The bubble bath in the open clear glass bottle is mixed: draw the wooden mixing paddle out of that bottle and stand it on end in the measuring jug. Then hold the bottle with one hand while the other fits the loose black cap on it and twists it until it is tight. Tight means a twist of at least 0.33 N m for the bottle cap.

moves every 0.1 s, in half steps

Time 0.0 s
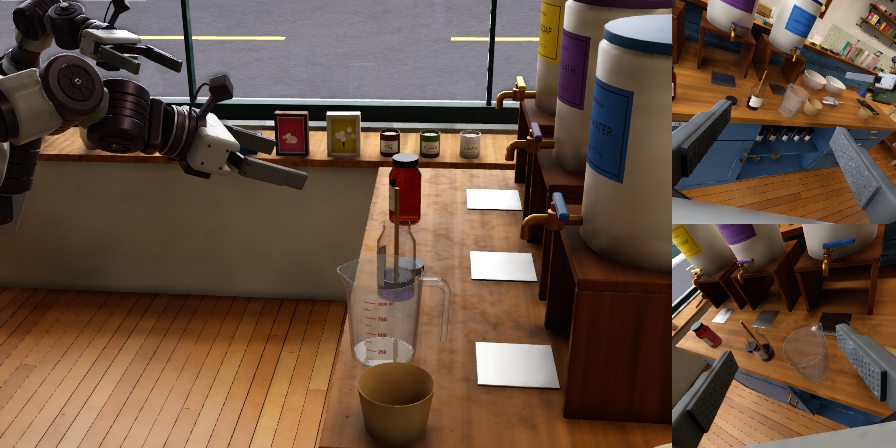C524 R482594519581541542541512409104e381566444 L418587634581524447450482415104e324610698

R497498499 L497498499
hold
R503502501503500501500
R513510502504502502500e526514496
R524518505505502504500e543526493
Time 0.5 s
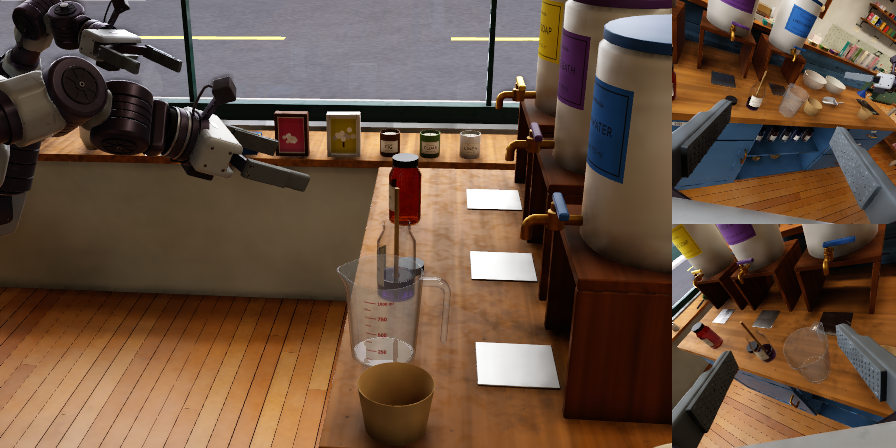C524 R482595519581541542541513410104e383567443 L417587634581524447450482415104e324610698

R531524509509502507500e555534495
R537532515510502508500e566540498
R544540523509502511500e581544503
R548546534507500512500e595550511
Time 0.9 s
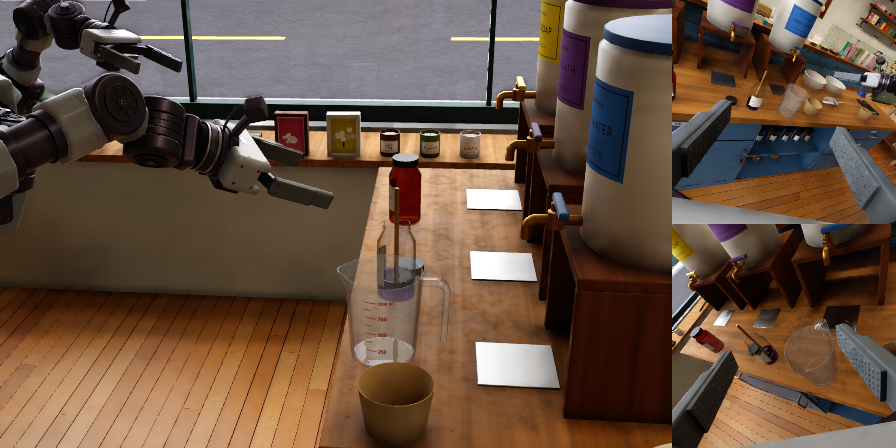C524 R492602523578544544538522410104e397575443 L418587634581524447450482415104e324610698

R551552544505500513500e602552519
R551556558504498514500e609548531
R548556569501496513500e612542543
R545554580495496512500e614536556
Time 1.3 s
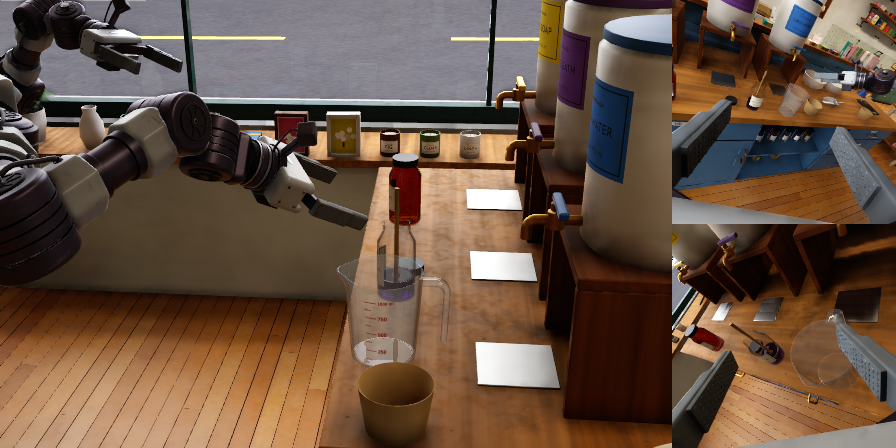C524 R502613532573550546537528411104e419586449 L418587634581524447450482415104e324610698

R540550590490494511500e618528570
R533544592487494510500
R527534593485492506500
R521526590482492501500e588500590 Le500502500
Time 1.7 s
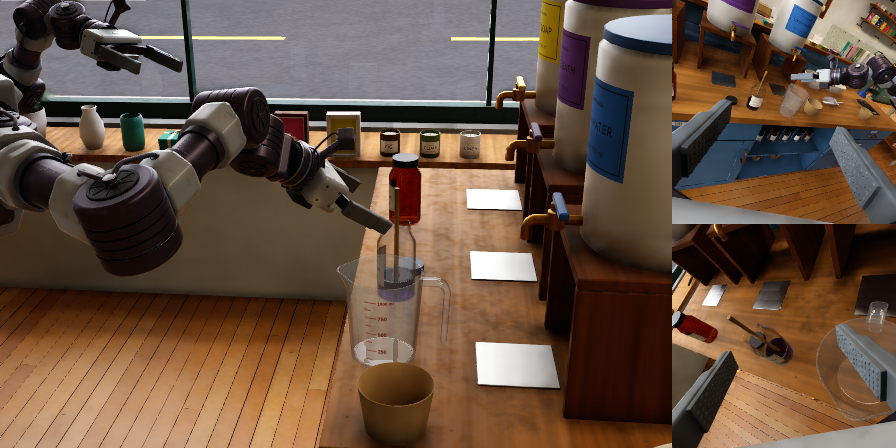C524 R512625554566559546540523411104e442590465 L418587634581524447450482415104e324610698

R516518586481492500500e581488594
R514506575482494497500e566480589
R509502567481494495500e554480584
R505498555483494494500e540480572
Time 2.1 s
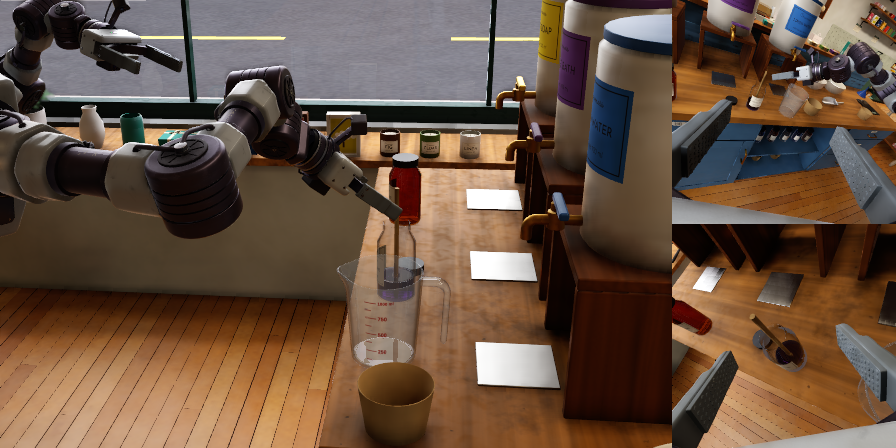C524 R516628571565565540545510411104e457587483 L418587634581524447450482415104e323610698

R503496545485496495500
R503492533490498494500
R501494521492498495500
R498498508
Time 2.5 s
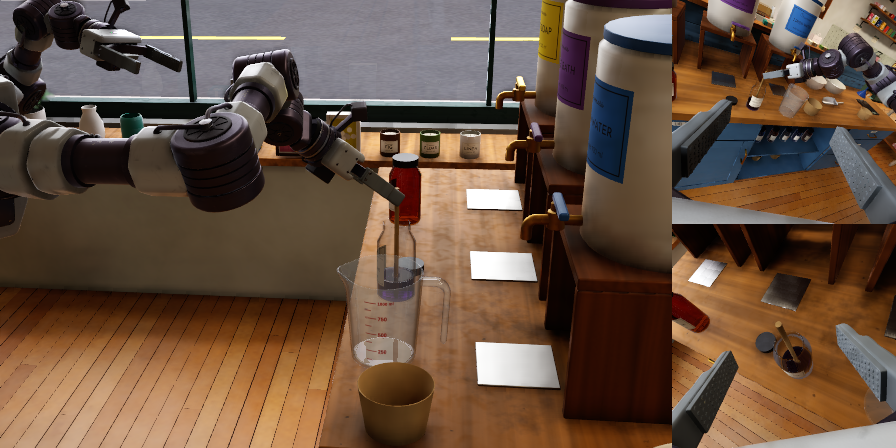C524 R517627578566566536548500412104e462584493 L418587634581524447450482415104e324610699

hold
hold
hold
hold
R496496500
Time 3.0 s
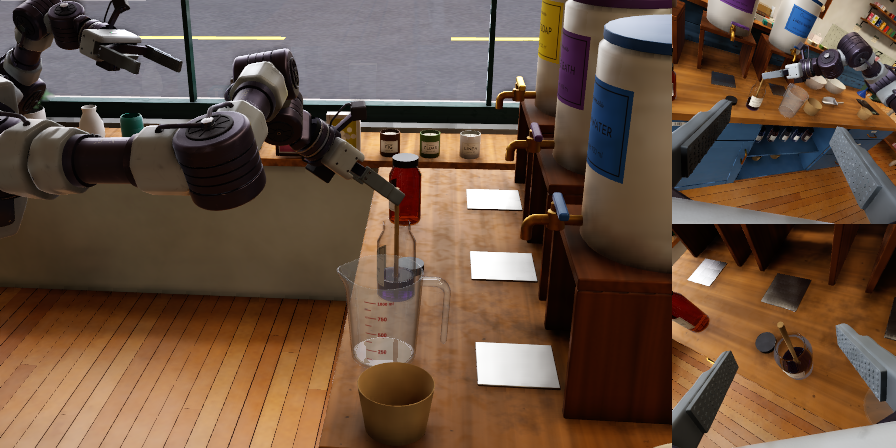C524 R517627579566566536548500412104e462584494 L418587634581524447450482415104e324610699

hold
hold
hold
R501500502500500500460
R506504503500500500460
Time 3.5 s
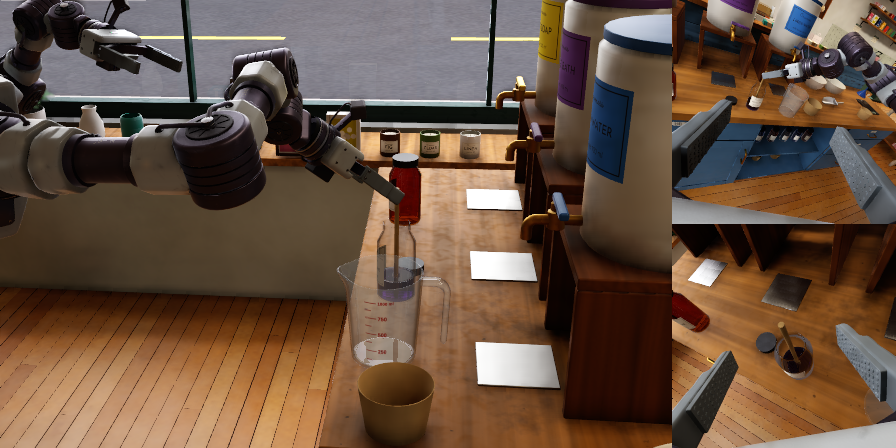C524 R517627579566566536548500412104e462584494 L418587634581524447450482415104e324610699

R510510506500500500460
R515516510500500500460
R519520512499500498460
R521520511499500498460
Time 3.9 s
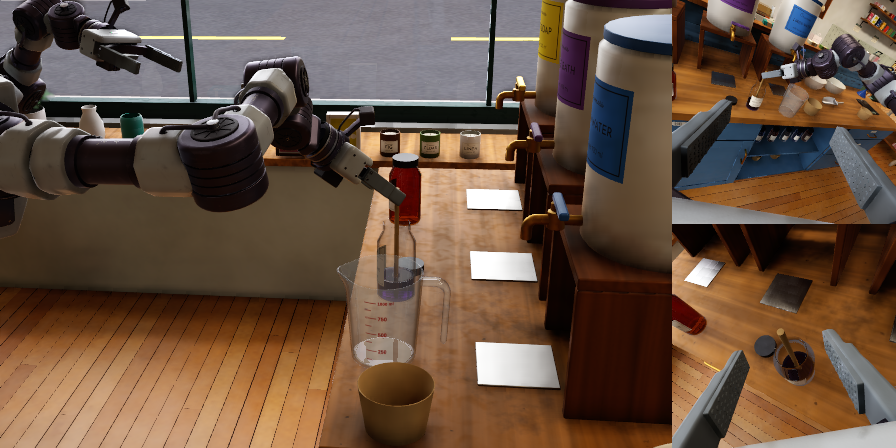C524 R521631581566566536548500412072e463585496 L418587634581524447450482415104e324610699

R521520511500500500460
R521520511500500500467
R521520511
R521518511
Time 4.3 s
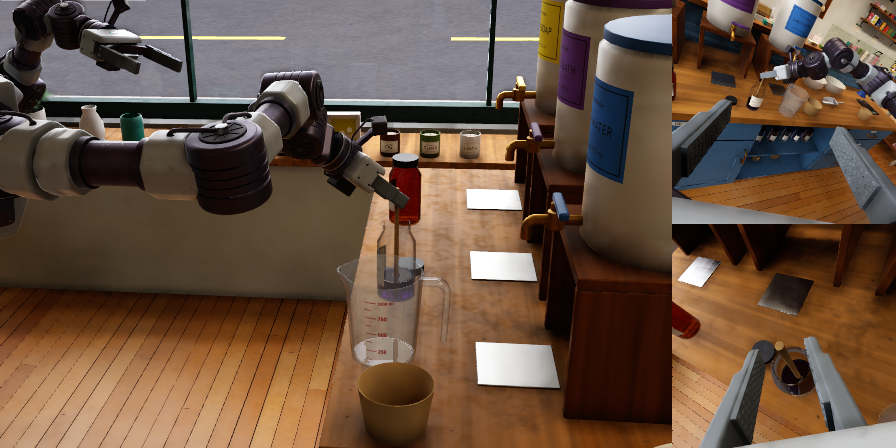C524 R526635583566566535548499412036e464588499 L418587634581524447450482415104e324610699

R514514508
R508508505
R502502503
hold
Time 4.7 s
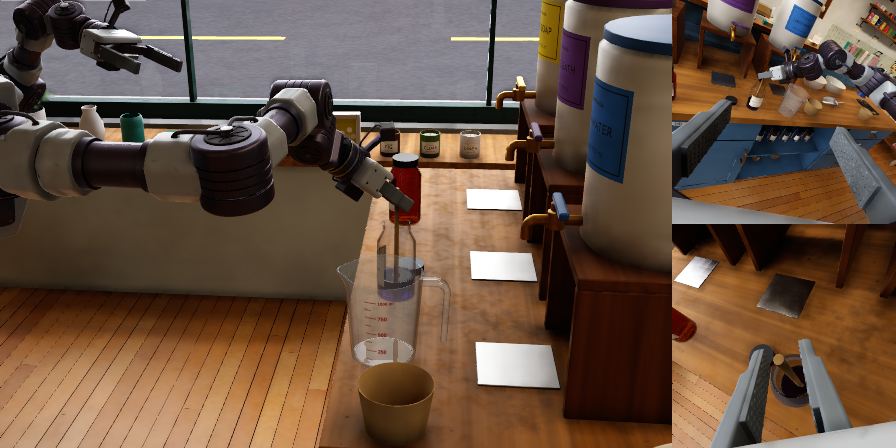C524 R528638585566566535548500412030e465589500 L418587634581524447450482415104e324610699

R497498499
R497498499500500500470
hold
hold
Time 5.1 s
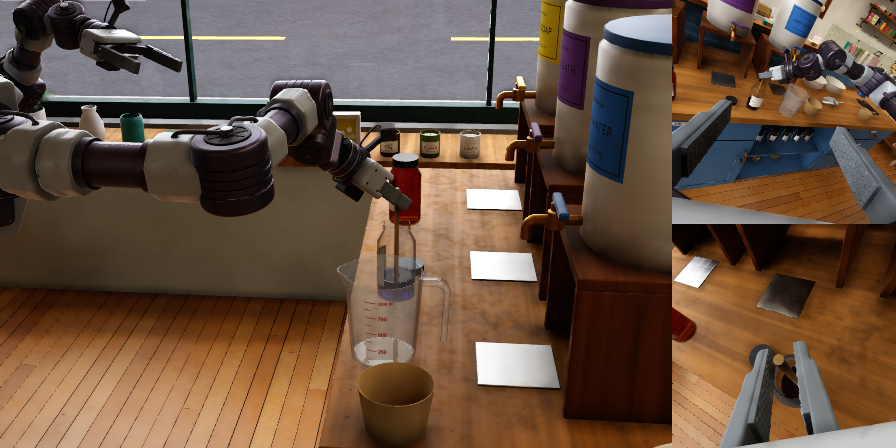C524 R529638585566566535548500412021e465589500 L418587634581524447450482415104e324610699

hold
hold
hold
hold
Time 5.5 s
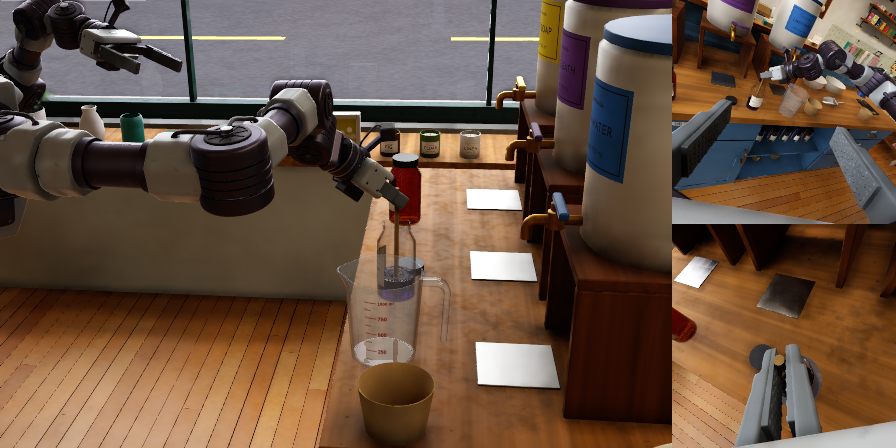C524 R529638585566566535548500412007e465589500 L418587634581524447450482415104e324610699

hold
hold
hold
R497482499
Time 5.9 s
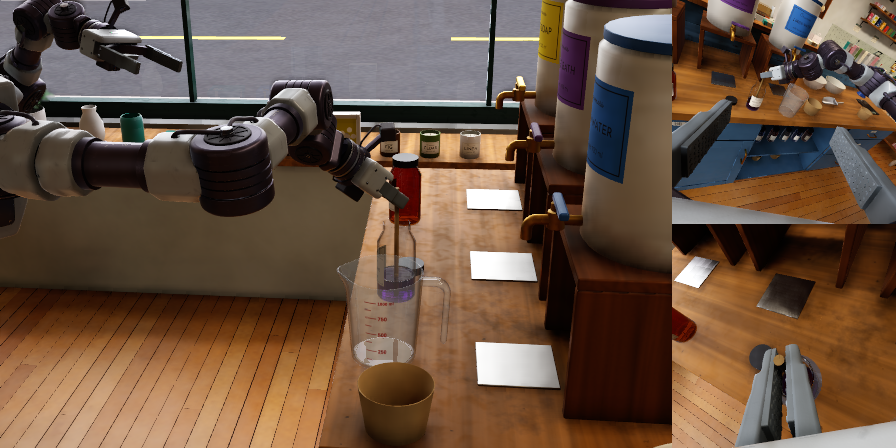C524 R529638585566566535548499412007e465589500 L418587634581524447450482415104e324610699

R497460499
R497430499e502466511
R497406499e501456513
R496390500e500446519
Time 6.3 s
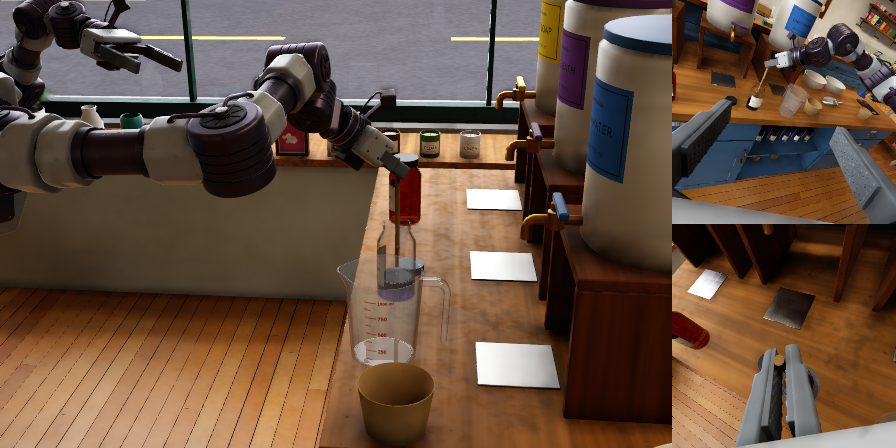C524 R529622585566566536548500412007e465583501 L418587634581524447450482415104e323610698

R496392500500500500500e498444524
R497388499e493430523
R498394492e486422515
R501412469498506501500e479428501
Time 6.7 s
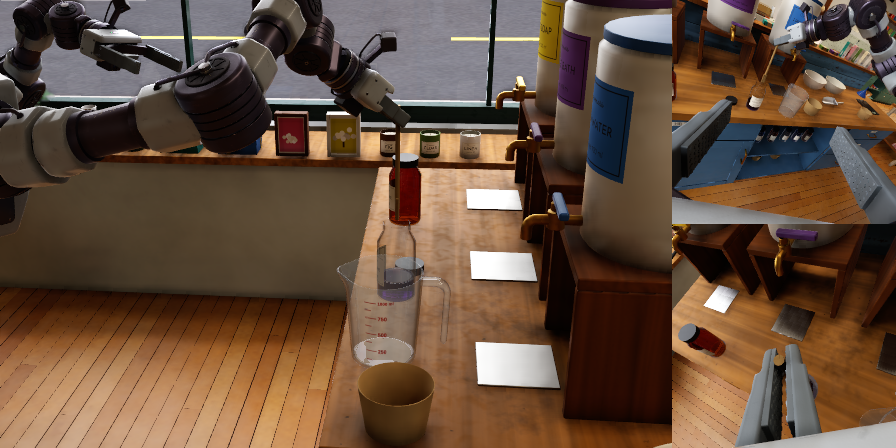C524 R529600584566566536547500412007e463568504 L418587634581524447450482415104e323610698

R501440443498510504500e477446485
R506472415498516508500e475464466
R510498394499520510500e473476454
R511510384498522508500e471482450
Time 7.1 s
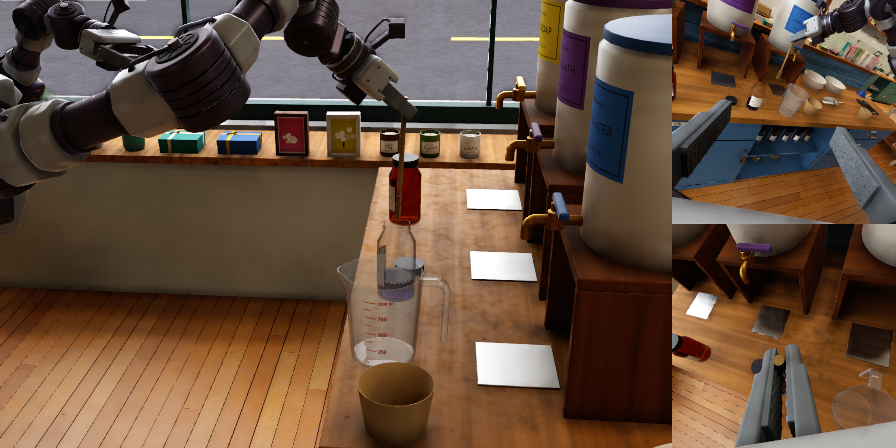C524 R530595565566570527536501407007e457560497 L417587634581524447450482415104e323610698

R509512381496522509500e470484453
R507510387496520509500e477490460
R507508398496520509500e484500470
R505506423497516506500
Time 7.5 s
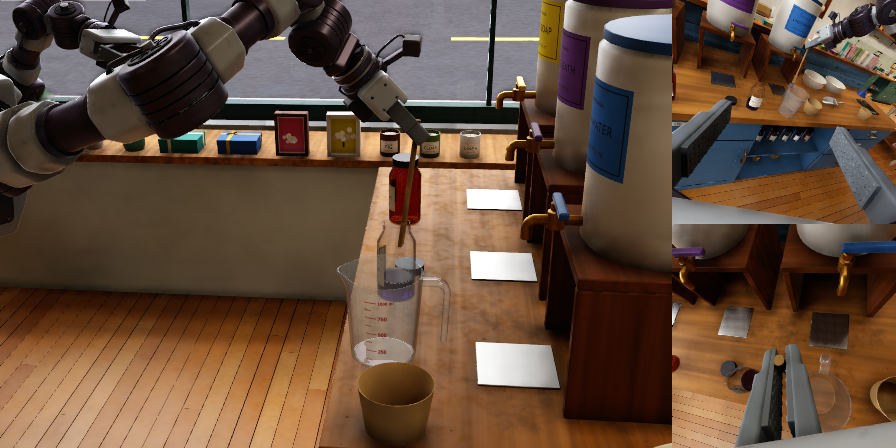C524 R533598542564575516522501402007e451558487 L418587634581524447450482415104e323610698

R502504448498510504500
R499500475
R498498492498502501500
hold
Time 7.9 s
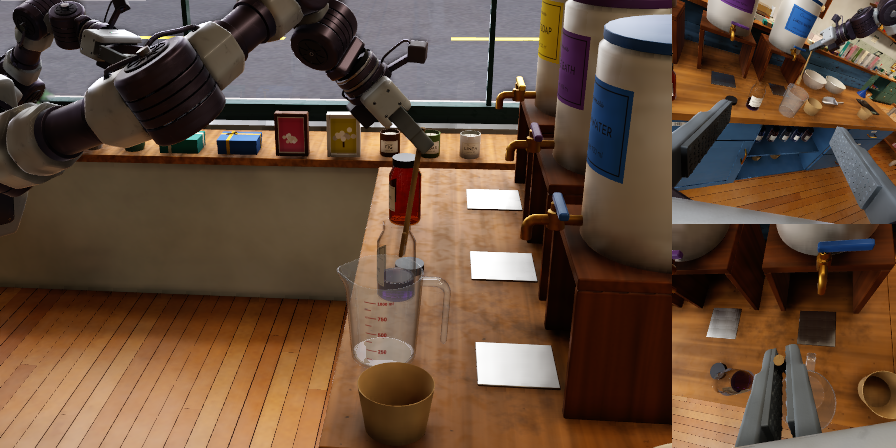C524 R533598537564576513519501402007e451559485 L418587634581524447450482415104e323610698

hold
hold
hold
R496514500
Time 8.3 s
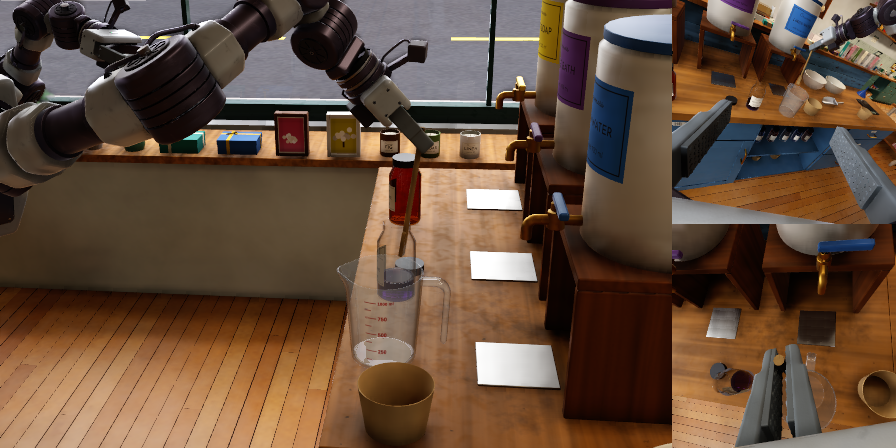C524 R533598537564576513519501402007e451559485 L418587634581524447450482415104e323610698

R496532500
R497560499502500499500
R497584499
R499598498
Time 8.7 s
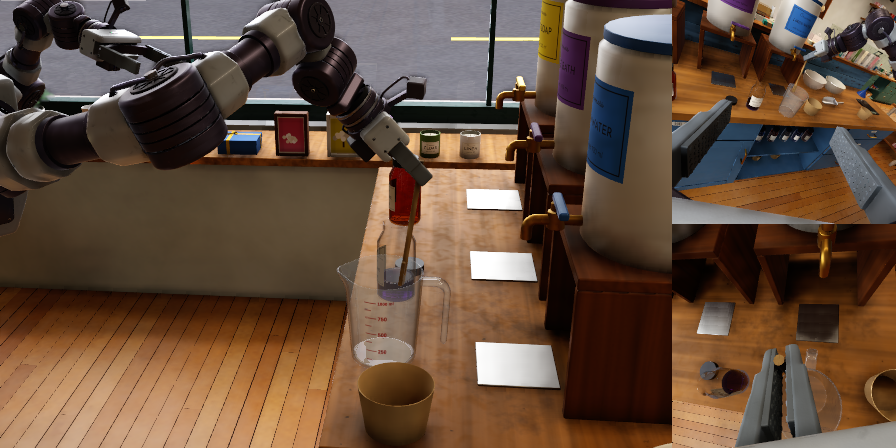C524 R533613537564576513519501402007e451566482 L418587634581524447450482415104e323610698

R497604499
R496598500
R496588500
R496566500
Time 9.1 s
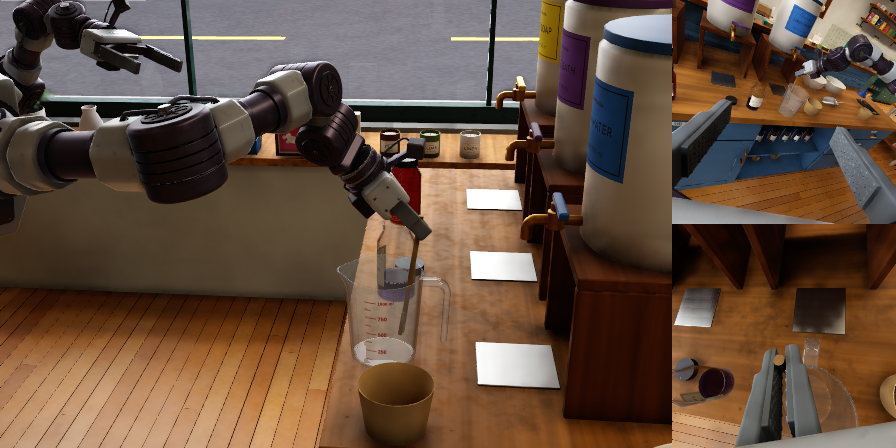C524 R533634537564576513519501402007e452576479 L418587634581524447450482415104e323610698

R497544499
R497524499
R496510500
R496502500
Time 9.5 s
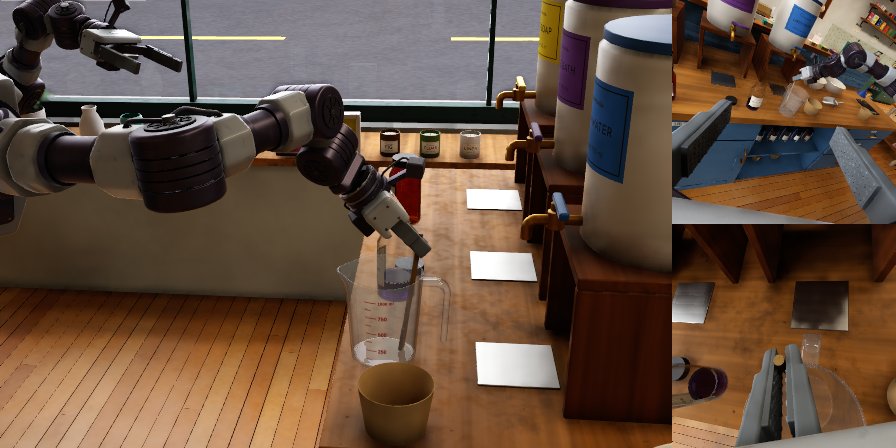C524 R533639537564576513519501402007e452579478 L418587634581524447450482415104e323610698

hold
hold
R497498499500500500519
hold
